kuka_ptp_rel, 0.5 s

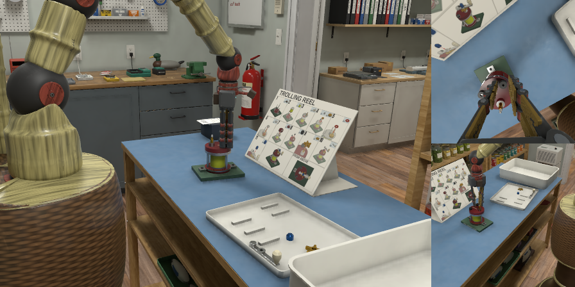R joints -14 26 30 78 0 45 -126, 649 151 131, 0 0 -100, -64 -77 0, 26. Torso joints 269. Camera -143 -969 553, 53 79 -30, 84 -55 2

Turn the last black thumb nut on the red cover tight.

PTP_REL {A1 0.08, A2 -0.12, A3 0.08, A4 0.15, A5 0.25, A6 -0.22, A7 -9.58}
GRIP(9.4)
